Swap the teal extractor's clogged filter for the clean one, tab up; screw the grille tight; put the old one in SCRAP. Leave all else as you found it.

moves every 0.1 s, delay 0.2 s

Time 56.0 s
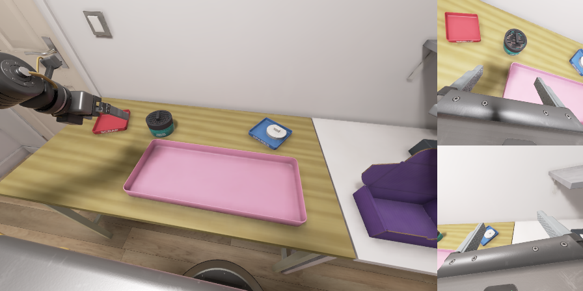C548 R623550319498518598600496502110e656571211 L418578348516579559599491487110e357509275

hold
R500498500 L500498500
R500492500e500492500 L500492500e500492500
R500484500e500484500 L500484500e500484500
R500476500e500476500 L500476500e500477500
R500472499e501471500 L500472499e500474498
R500471500e501470500 L500471500e501474498
R500475500e501474500 L500475500e500476499
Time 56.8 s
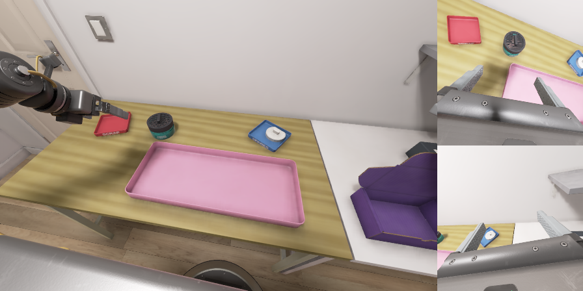C548 R623549319498518598600496502110e657568211 L419577348516579559599491487110e357507275

R500478500e500478500 L500478500e500478500
R500479500e500479500 L500479500e500478500
R500479500e500480500 L500479500e500479500
R500480500e500481500 L500480500e500479501
R500479500e500480500 L500479500e500479500
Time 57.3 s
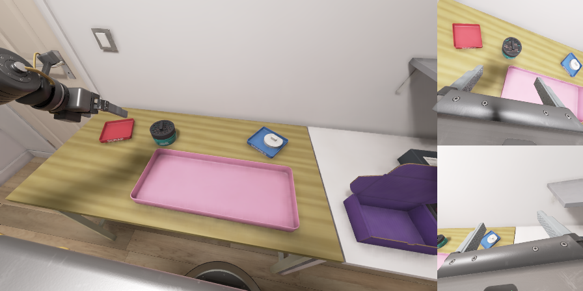C548 R623548319498518598600496502110e657567211 L419576348516579559599491487110e357507274

R500479500e500479500 L500479500e500479500
R500482500e499483500 L500482500e499481501
R500489500e498491500 L499489500e499486503
hold
L500500500
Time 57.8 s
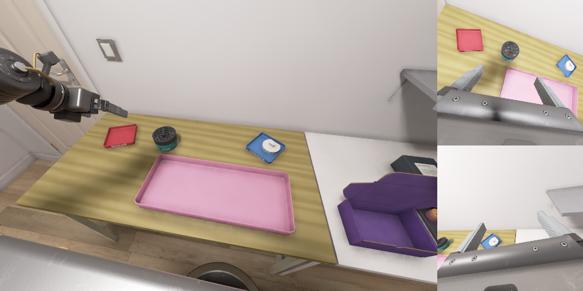C548 R623549319498518598600496502110e656569211 L419576348516579560599491487110e357508275

R500500500
hold
hold
hold
B500500504
B500500512
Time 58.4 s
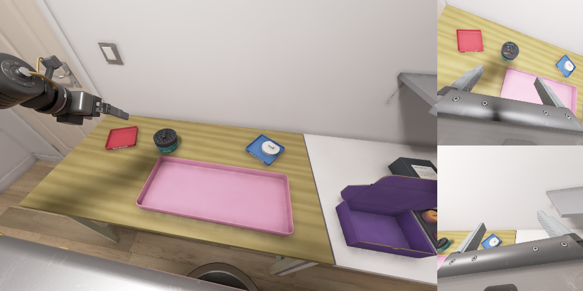C548 R623550319498518598600496502110e656571211 L418578348516579559599491487110e357509275

B500500523
L499500499 B500500533
R498500501 L498500499 B500500541
B500500549
B500500556
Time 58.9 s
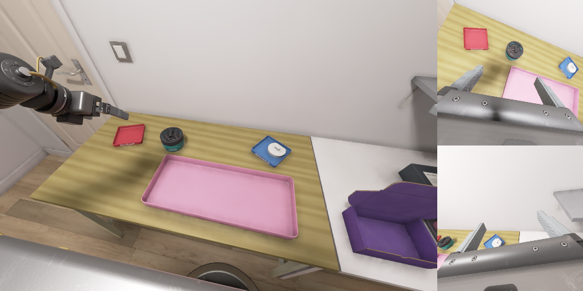C548 R623550319498518598600496502110e656571214 L418578348515579559599491487110e356509273

R499499500 B500500563
L499500499 B500500569
B500500574
R499499500 B500500579
B500500583
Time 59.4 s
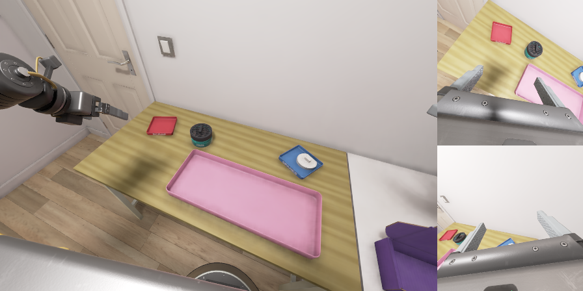C548 R622550319498518598600496502110e656570215 L418578348516579559599491487110e355510271

B500500584
R500500500 B500500586
B500500587
B500500586
B500500583
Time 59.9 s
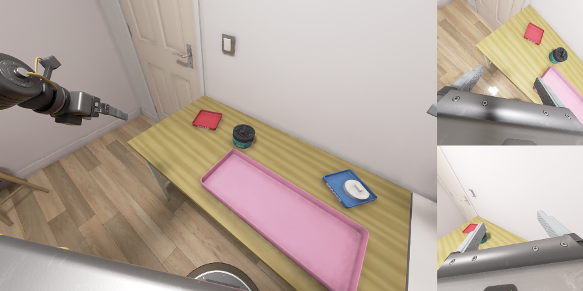C548 R622550319498518598600496502110e656570216 L418578348516579559599491487110e355510270

B500500581
L500499500 B500500577
B500500573
B500500567
B500500560
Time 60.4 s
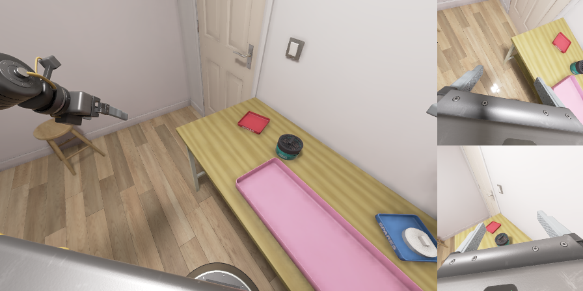C548 R622550319498518598600496502110e657570215 L418578348516579559599491486110e355510271

R501500499 B500500552
L501500500 B500500545
B500500536
B500500527
R501500499 L501500500 B500500518
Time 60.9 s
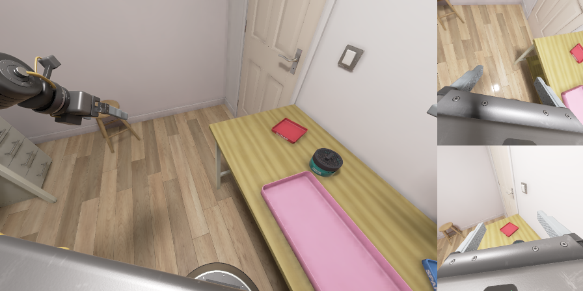C548 R622550319498518598600496502110e657570213 L418578348516579559599491487110e356509273

hold
R501500499 L502500501 B506500502
R501500499 B518500500
L501500502 B534500500
B547500500
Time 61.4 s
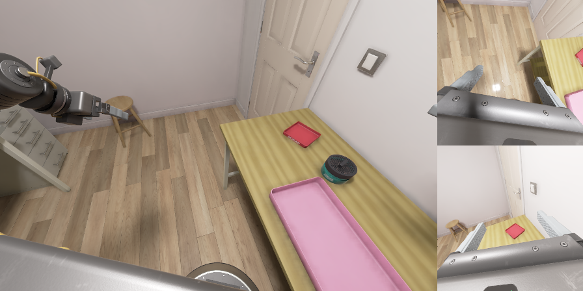C548 R623550319499518598600496502110e657571213 L419577348516579560599491486110e358509278

B557500500
B561500501
B561500501
B556500501
B547500500
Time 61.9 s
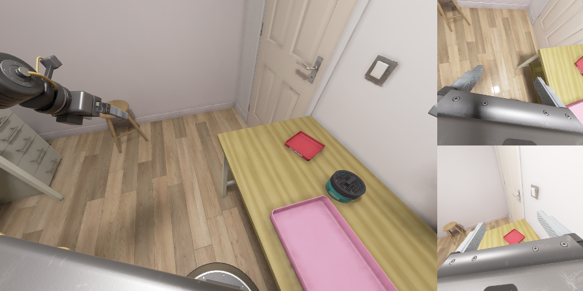C548 R623550319498518598600496502110e657571213 L418578348516579559599491487110e358509277

B535500500
B520500500
B507500498
B499500490
B498500477
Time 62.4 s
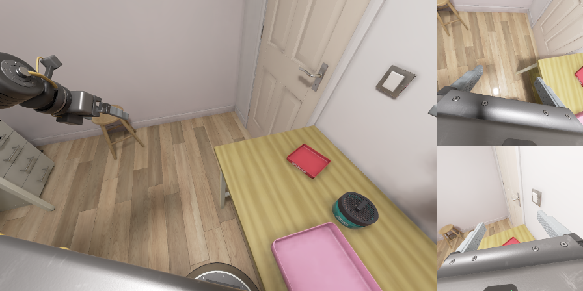C548 R623550318498519598600496502110e656571209 L418578347515579559599491487110e357509273

L501499500 B499500464
R502501502 B500500453
B501500444
R502500499 L501500500 B501500435
L501499499 B500500429
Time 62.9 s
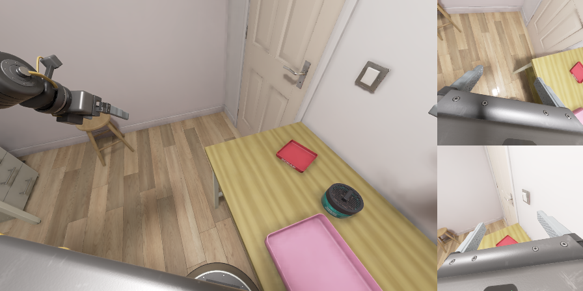C548 R623550318499518598600496502110e656571207 L419578348516579559599491487110e359509278

B500500423
R500500499 B500500420
B500500417
B500500417
L501500499 B500500419
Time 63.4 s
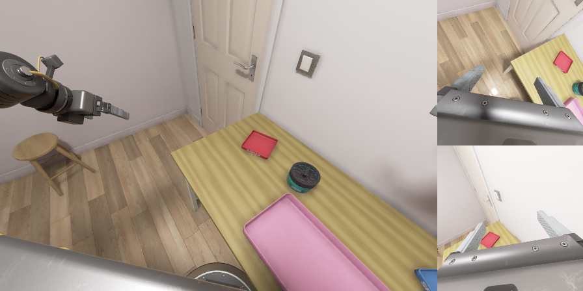C548 R623550318498518598600496502110e656572206 L419578348516579559599491487110e359508280

B500500424
B500500429
L499500500 B500500436
B500500444
B500500455
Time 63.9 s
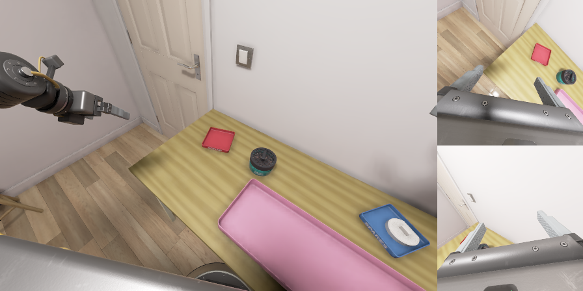C548 R623550318498518598600496502110e656572207 L419578348515579559599491487110e359508279

R499500500 L499500499 B500500466
R499500501 L498500499 B500500479
B500500491
R498499502 L498500499
hold
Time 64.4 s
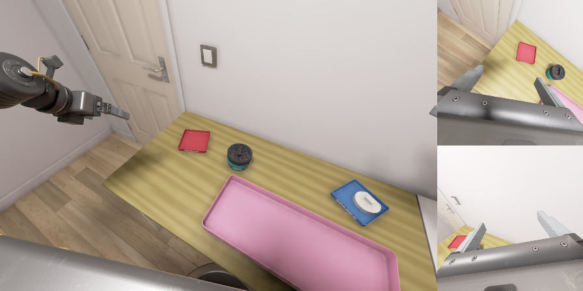C548 R623550318498518598600496502110e656572211 L419578348515579559599491487110e357509275

hold
hold
hold
hold
L498500500500499499500
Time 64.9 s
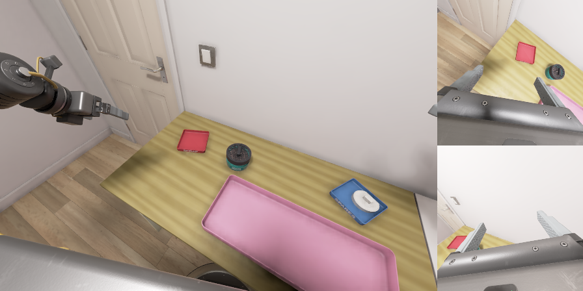C548 R623550319498518598600496502110e656571211 L419578348516579559599491487110e357509275

L494501501500498498500
L490503501500496497500
L486505502500494495500e491512491
L483506502500492494500
L481509502500490492500
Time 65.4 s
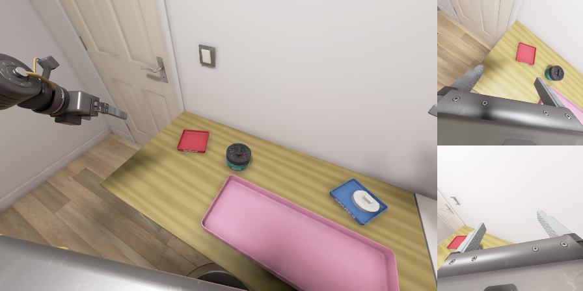C548 R623550319498518598600496502110e656571211 L416578348516579560599488490110e354513273

L480513502499489491500e484530489
L481517503498489489500e485534490
L483521504497489488500e485538491
L489526504497489486500e486545494
L495531505496490485500e489548498
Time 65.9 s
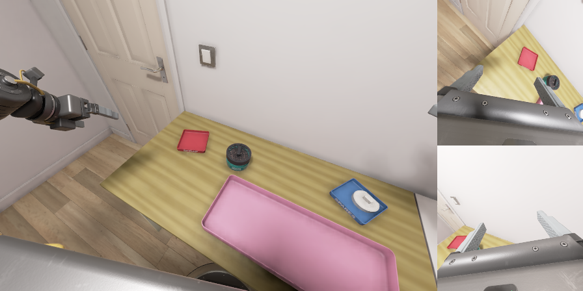C548 R623550319498518598600496502110e656571211 L407584349518577561596473507110e347528268

L503535506495492485500e493552505
L513537507494494485500e497556511
L524539509494496485500e502559519
L536539511493498485500e509556527
L548536513493501487500e515551536
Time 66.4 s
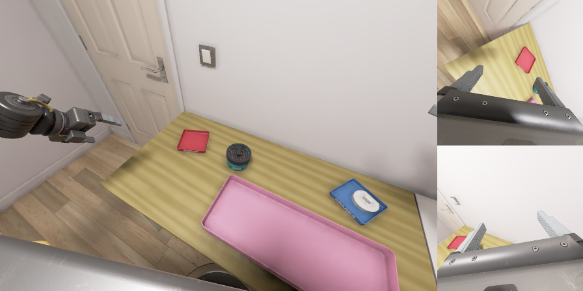C548 R623550319498518598600496502110e656571211 L408600352529576558584451523110e344553271

L559534512492504488500e522547543
L566529511493507491500e528540548
L572524510494509494500e535533553
L576519508495511497500e540522557
L577513505496512499500e545511558
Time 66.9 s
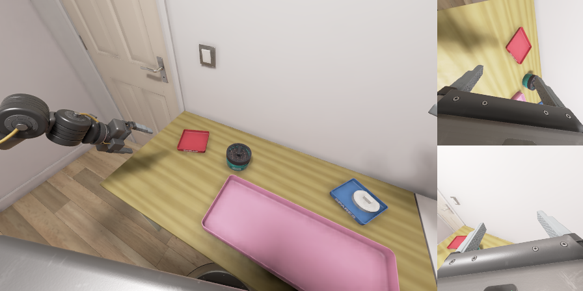C548 R623550319499518598600496502110e656571211 L434617358546575546574438526110e356575292

L574509502497514502500e548500557
L569506500499514506500e551491555
L563503499501514508500e553483551
L556501499503513510500e553476546
L547499500504513512500e553469541
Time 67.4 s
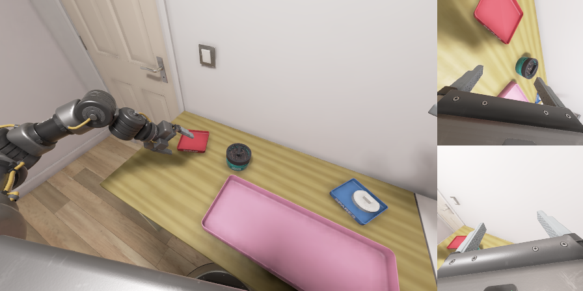C548 R623550319499518598600496502110e656571211 L470622360552579532580442512110e380575319

L539498501506512514500e551465535
L531496503507510514500e547464528
L523495505508508514500e544461522
L516494507508507514500e541462517
L511493509509506513500e537463512
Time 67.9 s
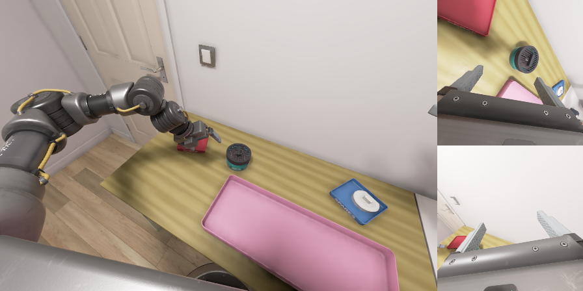C548 R623550319499518598600496502110e656571211 L490622360541586530591460491110e404559335

L508493510508505512500e532469508
L505493510508503511500e527473505
L503492509507502509500e523477503
L501494507506502507500e517480501
L500495505504501505500
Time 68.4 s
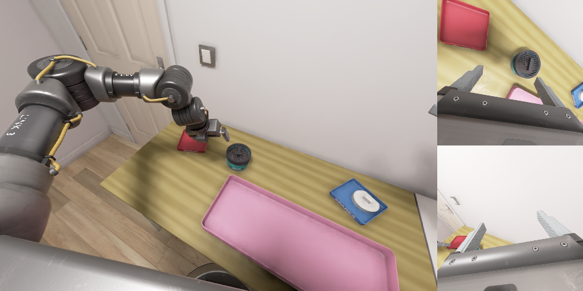C548 R623550319499518598600496502110e656571211 L495619365526588539596482479110e419544339

L500497503
hold
hold
L500500500500501500500
hold
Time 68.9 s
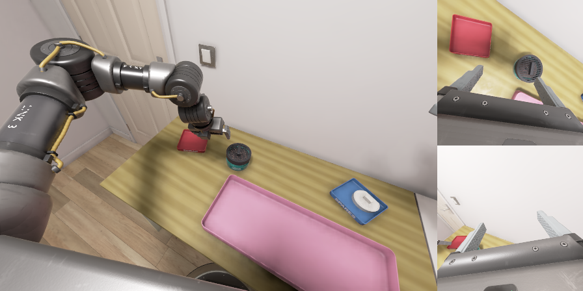C548 R623550319498518598600496502110e656570211 L495616367521588543597488477110e422540339

hold
hold
Re499507507
Re498511513
Re498514515
Re498513515
